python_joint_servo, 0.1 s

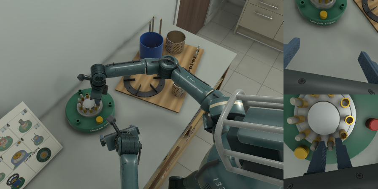R joints 91 48 -89 63 88 -84 18, 595 -387 117, 14 0 -99, -5 -100 -1, 18. L joints 103 12 -86 94 -90 58 -159, 462 -142 260, 27 -59 -76, -91 -42 1, 110. Torso joints 376. Base. Camera 358 297 1127, 2 -59 -81, -100 -6 2
right.servo_j([1.588, 0.841, -1.561, 1.107, 1.535, -1.459, 0.314])
right.gripper.move(0.018)
left.servo_j([1.795, 0.210, -1.493, 1.637, -1.580, 1.004, -2.768])
left.gripper.move(0.110)
torso.move(0.376)
base.move(0.000, 0.000, 0.000)

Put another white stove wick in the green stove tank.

right.servo_j([1.631, 0.840, -1.588, 1.105, 1.560, -1.476, 0.312])
right.gripper.move(0.023)
left.servo_j([1.793, 0.211, -1.494, 1.639, -1.582, 1.002, -2.766])
torso.move(0.377)
